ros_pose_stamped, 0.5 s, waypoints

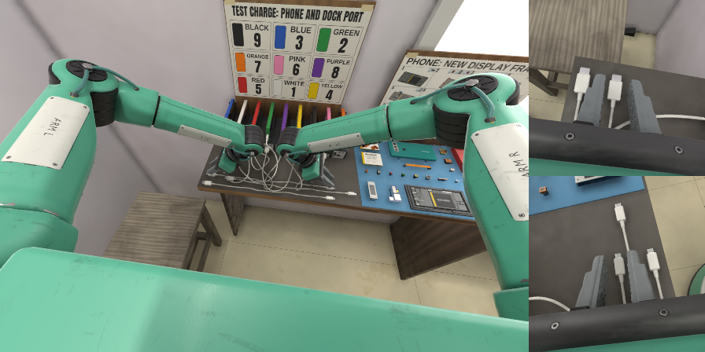R 562 -151 47, -4 -70 -71, -100 5 1, 22. L 563 255 47, 0 70 -71, 100 0 0, 25. Base. Camera 130 11 630, 58 8 -81, 14 -99 0
right_pose: {position: {x: 0.5621, y: -0.1507, z: 0.0474}, orientation: {x: 0.638, y: -0.669, z: 0.261, w: 0.277}}
right_gripper: {position: 0.0216}
left_pose: {position: {x: 0.5633, y: 0.2548, z: 0.0466}, orientation: {x: -0.655, y: -0.653, z: -0.267, w: 0.269}}
left_gripper: {position: 0.0246}
base: {forward: 0.0000, left: 0.0000, turn_left: 0.000}

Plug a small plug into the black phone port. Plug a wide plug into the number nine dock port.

right_pose: {position: {x: 0.5650, y: -0.1581, z: 0.0158}, orientation: {x: 0.638, y: -0.670, z: 0.262, w: 0.274}}
left_pose: {position: {x: 0.5649, y: 0.2587, z: 0.0150}, orientation: {x: -0.655, y: -0.653, z: -0.268, w: 0.268}}
base: {forward: 0.0002, left: 0.0000, turn_left: 0.000}
